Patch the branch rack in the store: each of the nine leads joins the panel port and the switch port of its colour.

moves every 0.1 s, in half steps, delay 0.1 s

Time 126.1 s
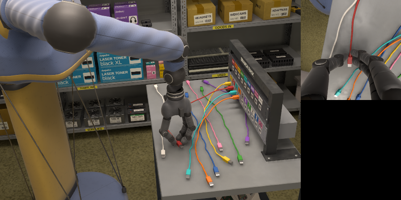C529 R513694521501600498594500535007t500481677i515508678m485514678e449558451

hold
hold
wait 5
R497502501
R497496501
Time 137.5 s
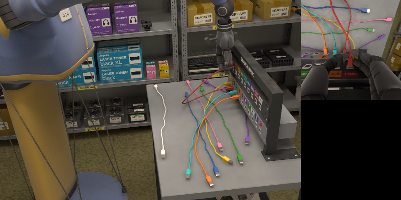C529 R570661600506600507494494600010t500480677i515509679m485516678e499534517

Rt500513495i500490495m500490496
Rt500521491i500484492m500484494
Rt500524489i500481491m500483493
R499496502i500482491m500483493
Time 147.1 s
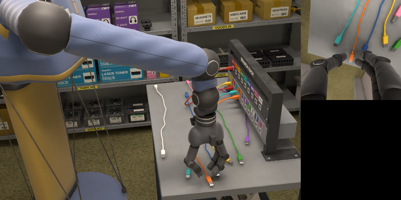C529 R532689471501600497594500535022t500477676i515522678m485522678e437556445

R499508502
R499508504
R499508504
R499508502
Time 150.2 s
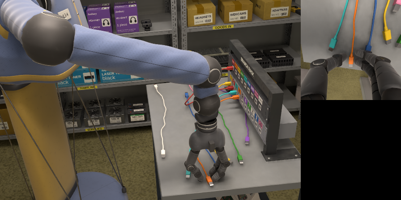C529 R532695471501600497598500519019t500478676i515521678m485520678e438561445

Rt500504500i500496500m500495500
R499504504t500504500i500496500m500495500
Rt500504500i500496500m500495500
Rt500505500i500496500m500495500
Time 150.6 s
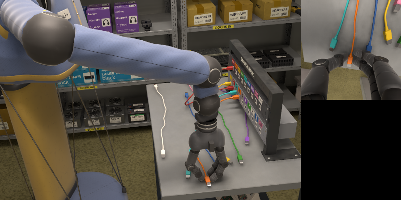C529 R532695471500600497598501519012t500481677i515517678m485515678e438561445

Rt500499500i500496501m500500499
Ri500496501
Ri500495500m500501499
Rt500501500i500495500
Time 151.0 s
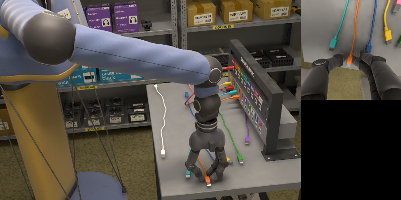C529 R533694471500600497598501519011t500480677i515512678m485514678e438561445

Rt500501500i500495500
Ri500495500
Ri500495500
Ri500494500
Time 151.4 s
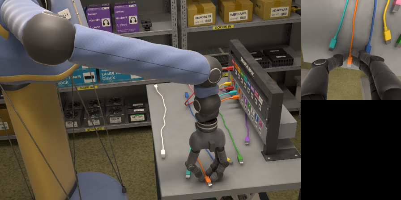C529 R533694471500600497598500519010t500479677i515508678m485515678e438561445

Rt500503499i500498499
Rt500507498i500496498m500496499
Rt500511496i500493497m500493498
Rt500512496i500491496m500492497
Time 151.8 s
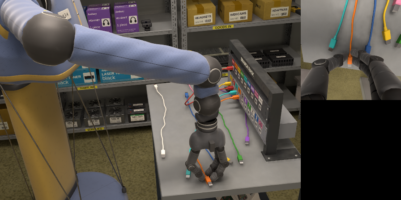C529 R533695471501600497598500519008t500481676i515507678m485514678e438562445

hold
hold
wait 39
R497496503
R497484503
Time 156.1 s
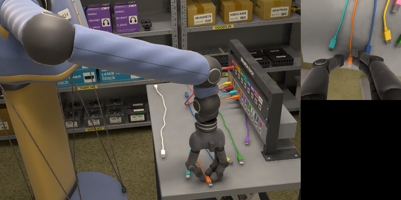C529 R533695471501600497598500519006t500482676i515507678m485514678e438562445

R497462508
R495440515e496474501
R492424531500496500500e490466499
R491416546501490498500e493462502
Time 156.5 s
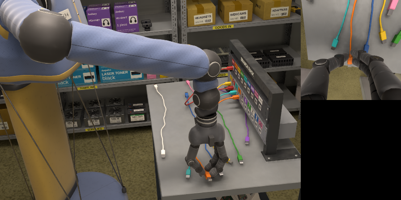C529 R532688472501600497598500519006t500483676i515507678m485514678e436558444

R487418563501482498500
R485424575501476498500
R483434583501472498500
R483442589501470498500e506472508
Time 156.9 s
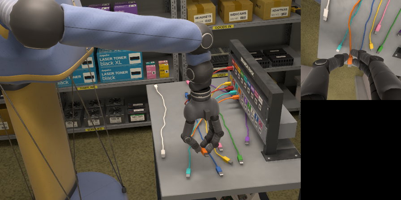C529 R530672484503600497595498530006t500483676i515507678m485514678e434550445

R481450593503470499500e513472513
R484454598503470499500e516474514
R490460600503470499500
R497462602504470499500
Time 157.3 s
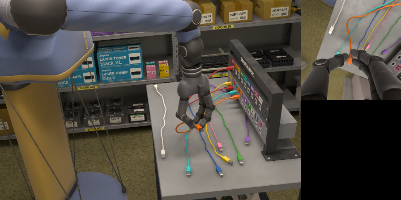C529 R527662500505600499588496547006t500483676i515507678m485514678e436544447

R503466602505468497500e538486525
R510470602505468497500e541482529
R516474603503470497500e551484536
R520476604503470499500e556486540
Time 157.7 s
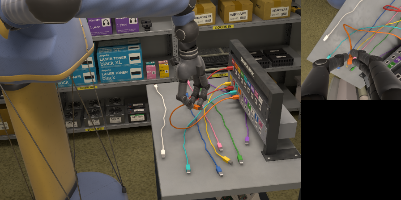C529 R528655523507600502573493568005t500483676i515506678m485514678e444539453

R525480601504470499500e557490543
R531482601505470497500e558492547
R536486599505470497500e559494550
R538486599505470497500e562498555
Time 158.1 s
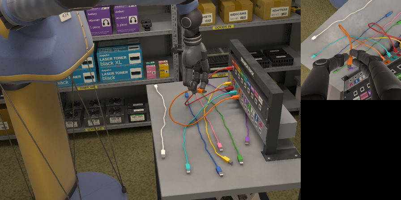C529 R534651544507600506557491582004t500483676i515505677m485515678e457536462

R541488598504470499500e561498556
R541492596504468499500e559496558
R544492595505468497500
R546492596505470497500
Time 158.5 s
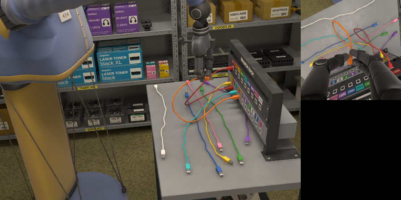C529 R543649564506599510537488592004t500483676i515505677m485515678e471534475

R548496594505470497500
R553502587505470497500e556506572
R558514566504470499500
R559526543503470499500
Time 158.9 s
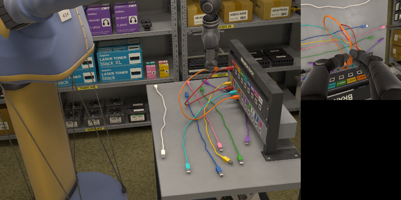C529 R552649581504599514519485597003t500484676i515505677m485515678e483534490

R550534521504474499500
R535536508505478497500
R521528501503484497500
R510520501501490498500
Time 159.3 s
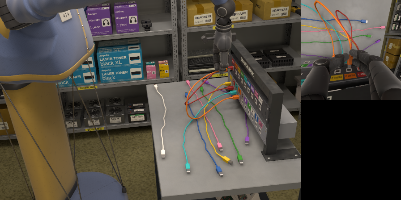C529 R564656589500598518497482598003t500484676i515504677m485515678e490538498

R505510504
R501506504
R499500502m500491497
hold
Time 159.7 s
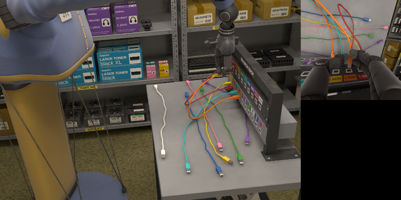C529 R566659589500598518492482598003t500484676i515504677m485515678e492540500

hold
Ri500494498
hold
hold
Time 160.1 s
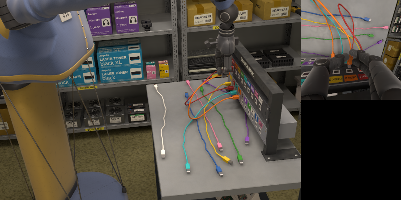C529 R566659588500598518492482598003t500484676i515504677m485515678e492540500

R504496501509496503500t500506498i500495498m500494498
R507496498521494507500
R509498492525496508500t500499503i500501502m500501503
R506498496518498504500t500499503i500505502
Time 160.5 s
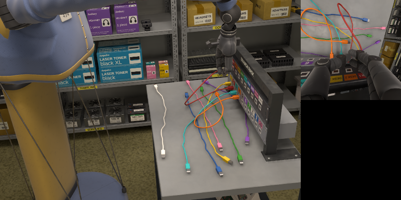C529 R567659589498597525491475596000t500490674i515501676m485506675e491542497

Rt500501502m500500502e498508493
Rt500501500i500502500m500501500
Rt500505498i500498499m500497499
Rt500508496i500494497m500494497
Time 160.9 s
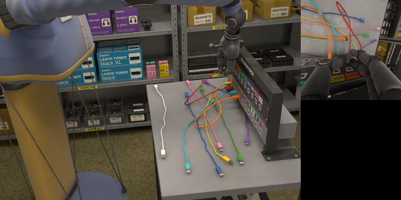C529 R568659588496595532490468594000t500489677i515506678m485507678e489545494

Rt500509496i500493497m500492497
Rt500503499i500497499m500497499
Rt500499500i500501500m500501500
R497496503t500498500i500502500m500503500
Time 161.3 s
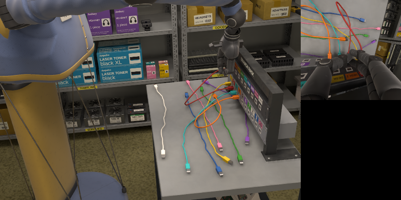C529 R568659588496595532490468594000t500492675i515504677m485504677e489545493

R494496500t500493501i500508501m500509501
R490494492498496499500t500488501i500514501m500514501
R488494485494488500500t500488501i500515501m500514501
R484494480487476500500t500492500i500510500
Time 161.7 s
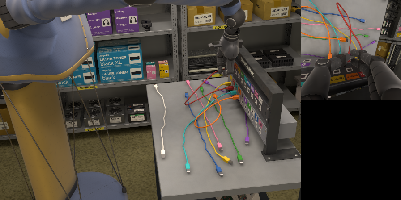C529 R567659587495595532490468594005t500485676i515512678m485513678e489544493

R479496476481462500500
R477496473475454498500
R477500469472450495500e517440563
R477506467473446491500e512444557
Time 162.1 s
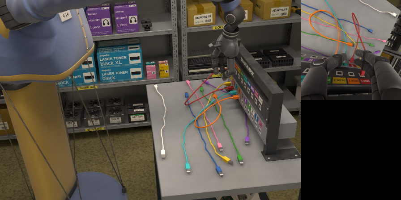C529 R563658581490598519467479592022t500477676i515521678m485522678e491536500

R475510466474446489500e509452549
R477514467475446487500
R479516470475446485500
R480522472476446483500
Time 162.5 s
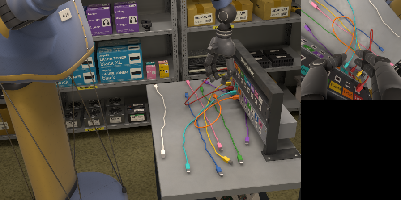C529 R559661573494600497433498574022t500477676i515522678m485522678e491525508

R479528476479446482500
R481534487482446479500e500508494
R487538502484446478500e503548465
R490538516487446477500e506564462
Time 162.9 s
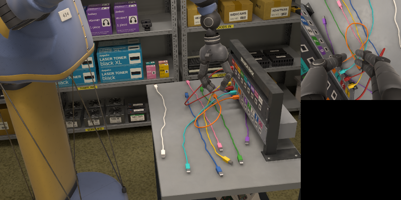C529 R555667568511598483411517542022t500477676i515522678m485522678e491521510

R495534526489446475500
R497528535491448476500
R495522540493452477500
R494516542496464482500
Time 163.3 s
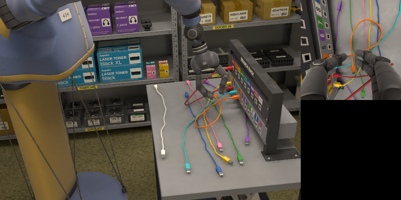C529 R555674572534593484406534504022t500477676i515522678m485522678e492529506

R495512539500476487500
R497508535500488494500
R497506528
R499502523
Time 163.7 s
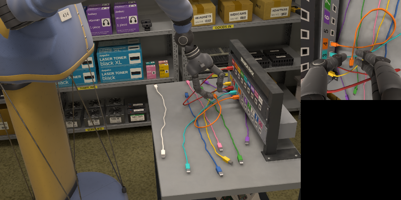C529 R555677579545589490411543485022t500477676i515522678m485522678e493532507

R499498516
R498496512
hold
hold
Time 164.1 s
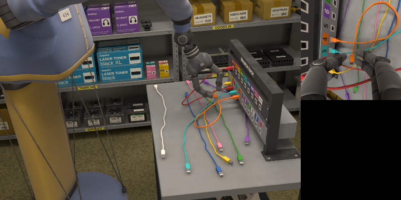C529 R555678583545589490411543485022t500477676i515522678m485522678e495533509

hold
hold
hold
hold
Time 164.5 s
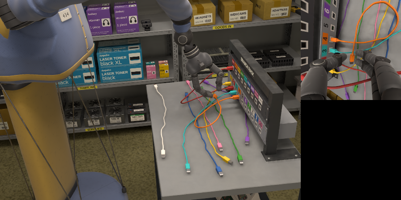C529 R555678583545589490411543485022t500477676i515522678m485522678e495533509

hold
R497502508
R496506513e507504511
R496516520499500497500
R496522524499502497500
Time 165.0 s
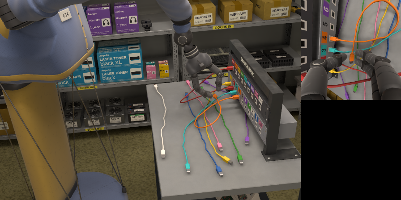C529 R555679584545589490411543485022t500477676i515522678m485522678e496533511

R501526517499502497500
R508524507499502496500
R511520499499502496500e508534496
R506514500499502497500e506538489
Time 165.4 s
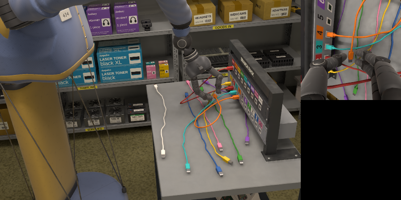C529 R555684587547588489412545486022t500477676i515522678m485522678e499537515

R502506501e502538482
R499502502e500534481
Re499520489
hold
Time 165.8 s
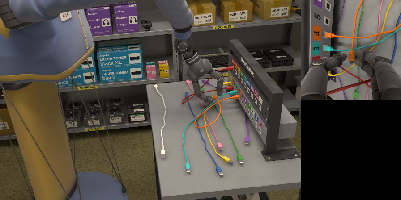C529 R557686586547587488412546486022t500477676i515522678m485522678e499544512

hold
hold
R499504504484500497500
R498508506472500497500
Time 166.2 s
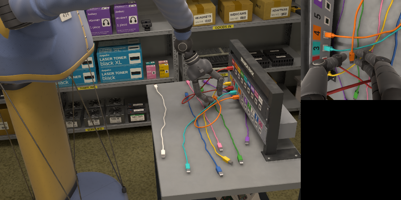C529 R557686586547587488412546486022t500477676i515522678m485522678e500544512

R499506510475500498500
hold
hold
hold
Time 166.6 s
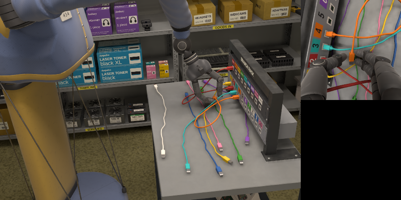C529 R557688587549584476413545480022t500477676i515522678m485521678e505544525

hold
hold
R498500506
hold
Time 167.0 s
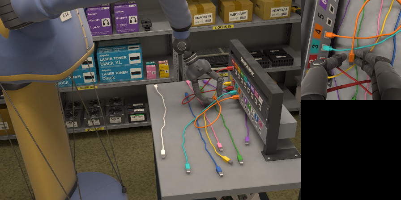C529 R557688586549584476413545480022t500477676i515522678m485522678e505544526

hold
hold
hold
hold
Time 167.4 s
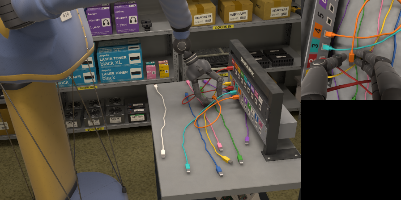C529 R556688586549584476413545480022t500477676i515522678m485522678e505544526

R497496501t500505500i500495500m500495500
R496496499
Rt500505500i500495500m500495500
Rt500505500i500495500m500495500
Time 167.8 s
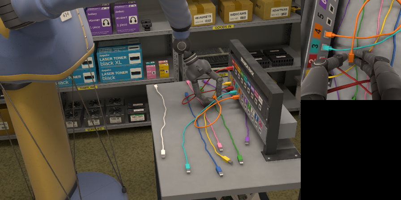C529 R556688586549584476413545480015t500480676i515519678m485518678e505544526

Rt500505500i500495500m500495500
Rt500502499i500497499m500498499
Rt500509496i500492497m500493497
Rt500515494i500488495m500488495
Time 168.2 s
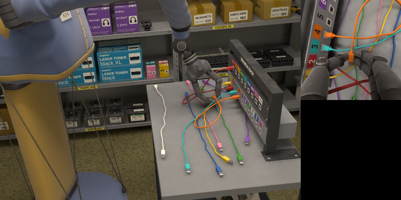C529 R556688586549584476413545480011t500483677i515516679m485516679e505544525

Rt500516493i500487495m500487495
hold
Rt500515494
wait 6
R499500510496500499500
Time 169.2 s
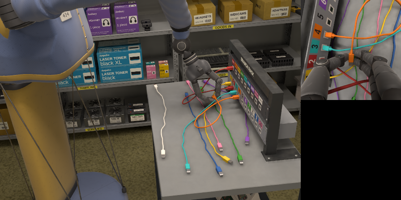C529 R556688586549584476413545480009t500484676i515515678m485515678e505544525

R498502518492500499500
R498502518
hold
hold
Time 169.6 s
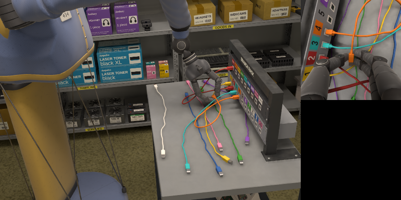C529 R556688588549583473413544478009t500484676i515515678m485515678e507544531

hold
hold
hold
Rm500488496
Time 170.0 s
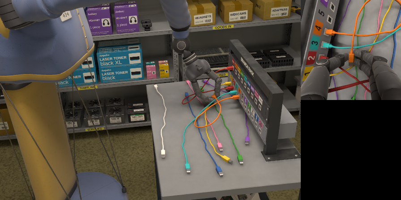C529 R556688588549583473413544478009t500484676i515515678m485515678e507544531

Rt500511495i500491496m500491497
Rt500502498i500498498m500499499
Rt500494500i500505500m500505500
Rt500493500i500506500m500507500
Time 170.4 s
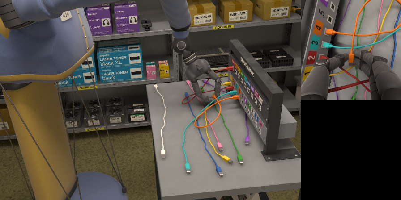C529 R556688588549583473413544478010t500483676i515516678m485515678e507544531

Rt500494500i500506500m500507500
Rt500496500i500503500m500506500
Rt500497500
Rm500504501
